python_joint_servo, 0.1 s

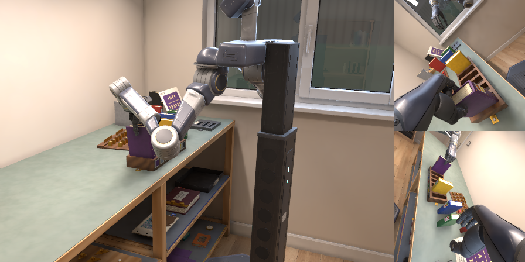R joints 80 64 -51 110 98 -98 -39, 386 -296 264, 14 0 -99, 46 88 7, 42, tips 15 18 124, 21 75 125, 4 75 125, -12 76 122, -28 78 109. L joints 78 54 -66 105 93 -95 -59, 391 255 163, 9 -6 -99, -19 98 -8, 14, tips 17 -26 124, 17 -67 126, 7 -45 63, -10 -43 56, -22 -42 51. Torso joints 625. Base. Camera -581 1392 590, 50 -82 -28, -85 -52 2
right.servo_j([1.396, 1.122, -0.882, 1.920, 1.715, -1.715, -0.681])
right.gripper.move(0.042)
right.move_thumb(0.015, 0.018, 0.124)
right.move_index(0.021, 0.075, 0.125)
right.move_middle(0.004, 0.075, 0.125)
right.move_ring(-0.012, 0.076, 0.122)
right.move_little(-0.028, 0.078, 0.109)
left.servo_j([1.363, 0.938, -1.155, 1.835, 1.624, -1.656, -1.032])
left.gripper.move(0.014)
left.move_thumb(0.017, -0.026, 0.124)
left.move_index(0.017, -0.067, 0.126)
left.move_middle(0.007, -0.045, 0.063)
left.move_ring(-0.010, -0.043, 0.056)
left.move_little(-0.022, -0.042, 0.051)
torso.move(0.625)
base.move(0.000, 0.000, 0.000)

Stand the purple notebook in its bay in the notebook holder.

right.move_little(-0.027, 0.078, 0.110)
left.servo_j([1.399, 0.908, -1.202, 1.923, 1.547, -1.627, -1.023])
left.gripper.move(0.000)
left.move_thumb(0.021, -0.058, 0.112)
left.move_index(0.020, -0.035, 0.112)
left.move_ring(-0.010, -0.043, 0.055)
left.move_little(-0.021, -0.042, 0.051)
